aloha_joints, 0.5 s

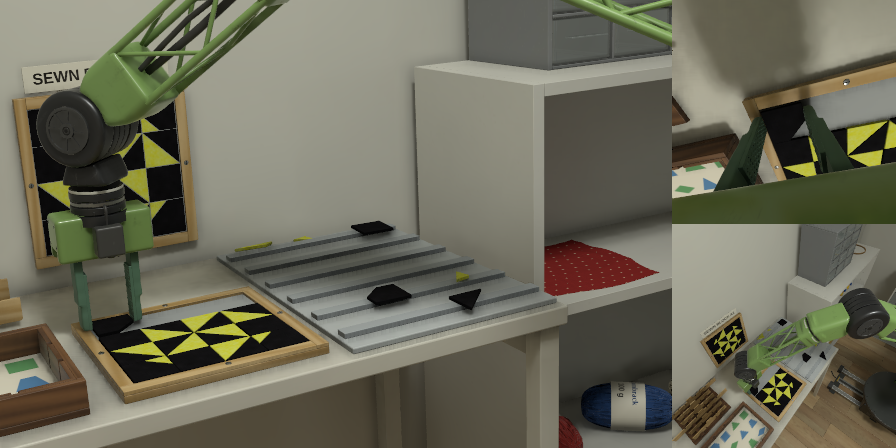R joints -12 60 65 0 54 46, 1061 218 18, 1 0 -100, -55 -83 -1, 49. Torso joints 607. Base. Camera 241 1071 442, 49 -83 -27, -87 -49 -5
[-0.215, 1.051, 1.141, 0.001, 0.942, 0.798, 0.47, 0.607, 0.000, 0.000, 0.000]

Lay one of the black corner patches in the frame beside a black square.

[-0.216, 1.055, 1.133, 0.001, 0.946, 0.800, 0.43, 0.607, 0.000, 0.000, 0.000]
